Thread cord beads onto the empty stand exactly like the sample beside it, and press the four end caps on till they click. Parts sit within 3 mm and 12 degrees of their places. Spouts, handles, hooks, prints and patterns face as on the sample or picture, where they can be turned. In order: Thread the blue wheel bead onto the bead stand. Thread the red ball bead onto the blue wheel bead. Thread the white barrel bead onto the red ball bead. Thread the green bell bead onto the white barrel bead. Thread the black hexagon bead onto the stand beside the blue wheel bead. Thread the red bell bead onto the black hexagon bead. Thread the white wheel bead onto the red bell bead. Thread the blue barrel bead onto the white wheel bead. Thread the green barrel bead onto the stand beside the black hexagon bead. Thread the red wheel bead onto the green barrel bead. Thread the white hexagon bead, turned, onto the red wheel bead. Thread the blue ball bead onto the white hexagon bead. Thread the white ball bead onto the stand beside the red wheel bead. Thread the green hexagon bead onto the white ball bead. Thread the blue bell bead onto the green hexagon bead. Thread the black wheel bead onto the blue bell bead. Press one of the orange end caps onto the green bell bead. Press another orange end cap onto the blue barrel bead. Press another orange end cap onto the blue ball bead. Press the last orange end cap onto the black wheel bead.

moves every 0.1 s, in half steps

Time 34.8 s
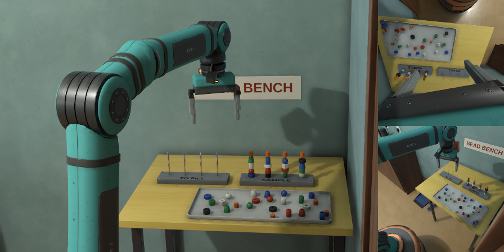C518 R511626657500600500401500487110

R498498498500500500460
R497518494500502500460
R496552487500504500460
R490580470500510500500
R484590450500518500500
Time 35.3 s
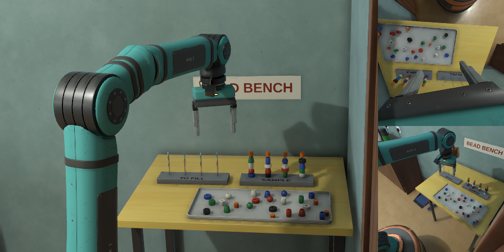C518 R511637654500600499400500491078

R479586429502526500460
R476580418502530500475
R474580417500530498500
R476584425500528498500
R484584443500522500500
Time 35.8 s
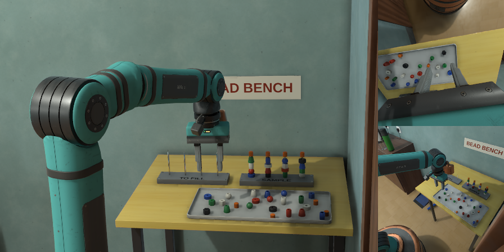C518 R505657637500600500401500514045

R490578465500514500500
R495558483
R497536492
R497514496
hold
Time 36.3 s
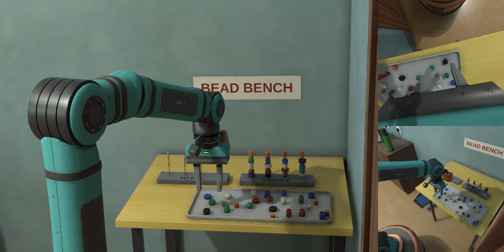C518 R505668634500600500402500518045

R498498498
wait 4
R498496498
R497494496
hold
hold
hold
E498497
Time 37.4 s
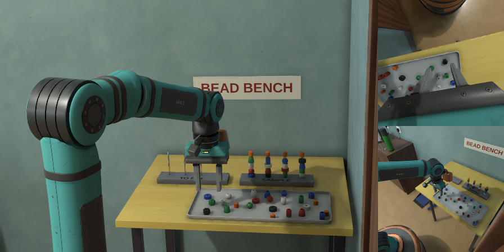C518 R504668633500600500402500518045

E483479
E459449
E432416
E414393
E408386
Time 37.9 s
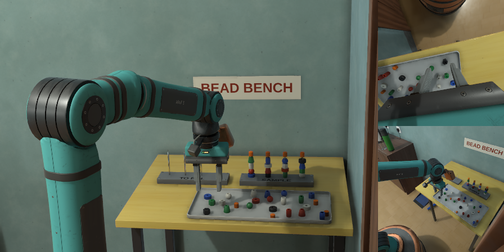C518 R504668633500600500402500518045

E419399
E443429
hold
hold
hold
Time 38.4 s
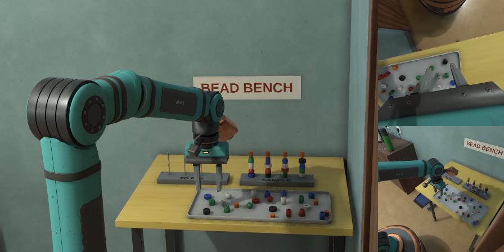C518 R504668633500600500402500518045

hold
hold
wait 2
E507509
E525532
E550566
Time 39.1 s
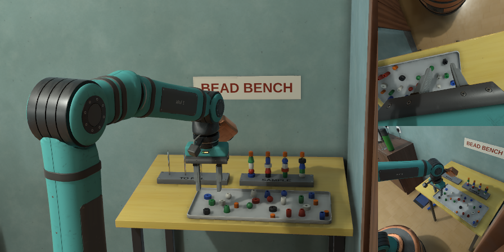C518 R504668633500600500402500518045

E575599
E594624
E603636
E601632
E587614
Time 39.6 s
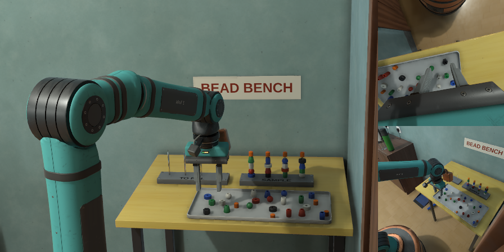C518 R504668633500600500402500518045

E563583
hold
hold
hold
hold
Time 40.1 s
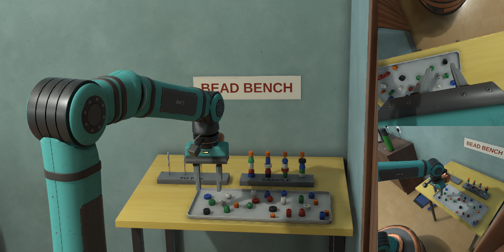C518 R504668633500600500402500518045

hold
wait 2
R499498506500500500487
R499498518
R496498547
R495498574
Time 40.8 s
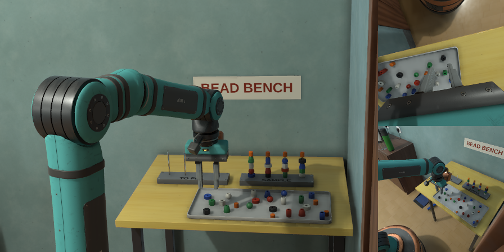C518 R504667639500600500402500518032

R496506598
R495514609
R496534598
R496548576
R498544543
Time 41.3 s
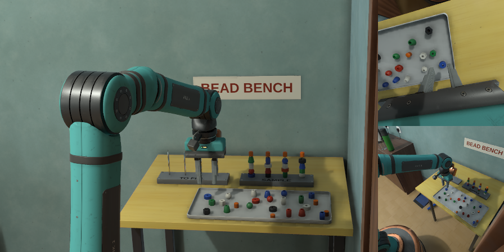C518 R504675661500600499402500518032

R497528519
R497512505
hold
hold
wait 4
R500506498
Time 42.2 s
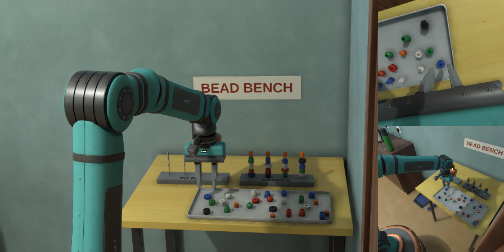C518 R503678662500600500402500518032

R500514498
R500524498
R500528500
R500528498
R498524498
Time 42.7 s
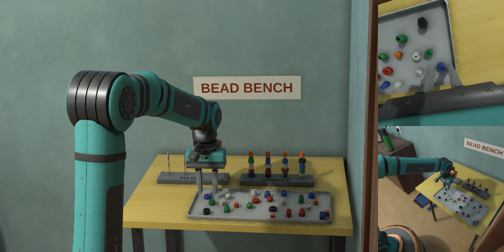C518 R504683662500600500402500518032

R498516498502500500500
R498510498
hold
hold
hold
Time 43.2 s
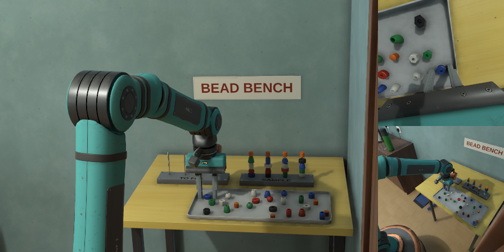C518 R504686662500600500402500518032

R500498498500500500495
hold
hold
R498496498500500500495
hold
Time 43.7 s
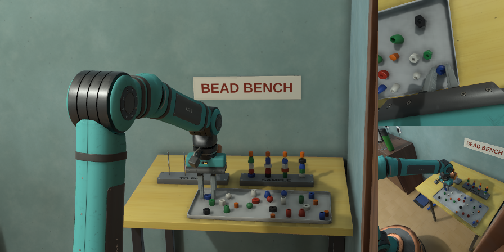C518 R504686662500600500402500518022

R498496498500500500495
hold
R500498498500500500495
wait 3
R498492498
R498484500
R493462505
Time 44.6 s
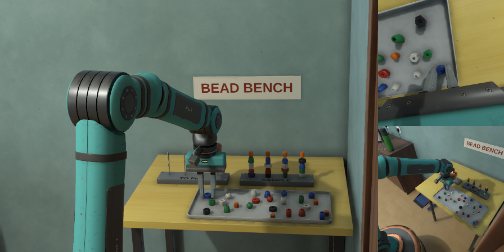C518 R504685662500600500402500518021

R487442517
R472424536
R461418552
R451420566
R444426573
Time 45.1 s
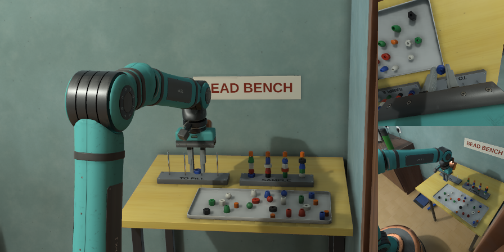C518 R496668673500600500402500518021

R441440580
R436454585
R433474589
R431488592
R438496584
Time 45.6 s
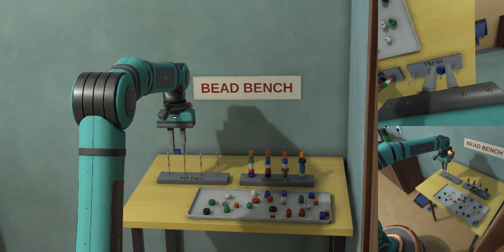C518 R481661694500600500402500518021

R446496573
R462496548
R478496526
R490496510
hold
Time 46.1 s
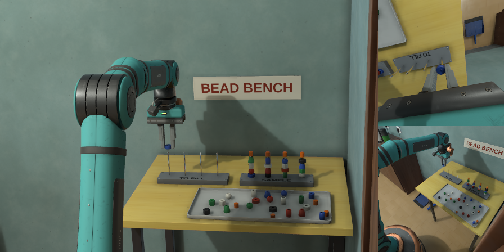C518 R475660703500600500402500518021

hold
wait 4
R498504500
R496510501
R496516501
R498516498
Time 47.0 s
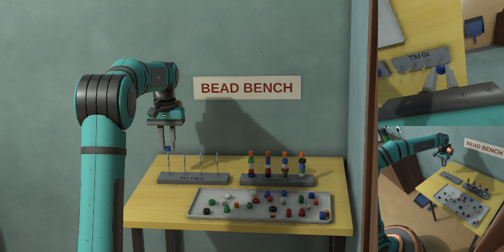C518 R475662704500600500402500518021

R498518498
R498522498
R498534498
R500546498
R500554498
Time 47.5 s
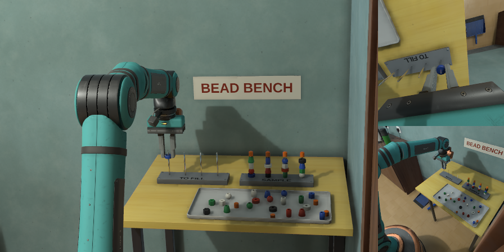C518 R474670704500600500402500518021

R500556498
R498552498
R498542498
R498530498
R500520498
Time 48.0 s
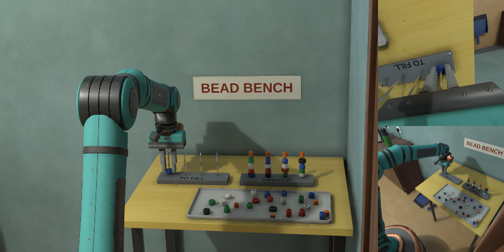C518 R474682704500600500402500518021

hold
hold
R498498498
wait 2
R500498498500500500510
hold
